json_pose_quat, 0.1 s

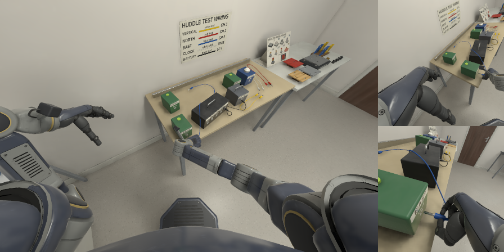R 510 -22 35, 37 18 -91, 43 -90 0, 2, tips 17 34 107, 18 56 108, 6 46 62, -10 44 56, -22 42 51. L 372 303 389, 0 -34 -94, -100 1 0, 96, tips 15 12 123, 21 -106 124, 4 -106 125, -13 -107 122, -28 -104 102. Base. Camera 106 0 766, 58 -1 -81, -2 -100 0
{"right": {"position": [0.510, -0.022, 0.035], "rotation": [0.047, -0.954, -0.218, -0.203], "gripper": 0.002, "thumb": [0.017, 0.034, 0.107], "index": [0.018, 0.056, 0.108], "middle": [0.006, 0.046, 0.062], "ring": [-0.010, 0.044, 0.056], "little": [-0.022, 0.042, 0.051]}, "left": {"position": [0.372, 0.303, 0.389], "rotation": [0.121, 0.695, -0.699, 0.122], "gripper": 0.096, "thumb": [0.015, 0.012, 0.123], "index": [0.021, -0.106, 0.124], "middle": [0.004, -0.106, 0.125], "ring": [-0.013, -0.107, 0.122], "little": [-0.028, -0.104, 0.102]}, "base": [0.000, 0.000, 0.000]}

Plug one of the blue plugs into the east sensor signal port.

{"right": {"position": [0.512, -0.020, 0.034], "gripper": 0.000, "thumb": [0.018, 0.043, 0.102], "index": [0.020, 0.047, 0.103], "ring": [-0.010, 0.044, 0.055]}}
